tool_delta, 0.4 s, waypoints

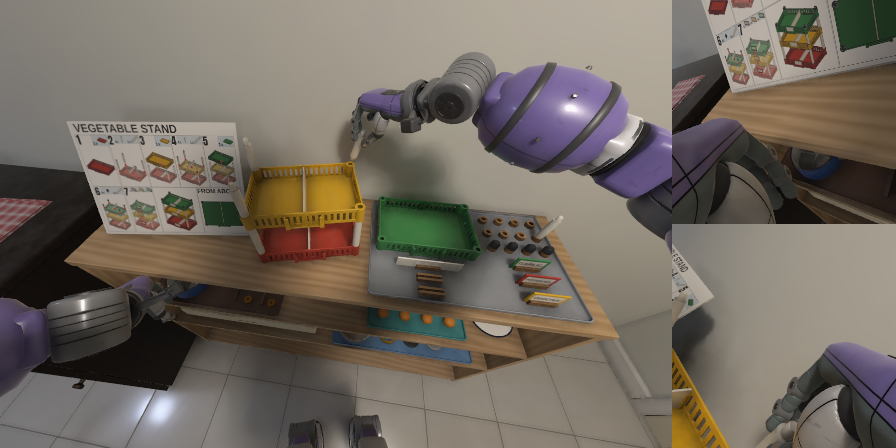R 57 264 477, -25 92 29, -59 -38 71, 9, tips 15 34 124, 24 57 126, 6 59 125, -10 43 55. L -364 487 173, 0 100 0, 70 0 -72, 26, tips 15 -26 124, 24 -67 125, 6 -67 126, -10 -40 66. Base. Head -4 50. Camera 529, 0 76 64, 100 0 0

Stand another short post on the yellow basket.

R500500506502505501491t503516495i498490496m500493497r500500500 L500500500500500500501t500500500i500501500m500500500r500500500 B500500500 E500500
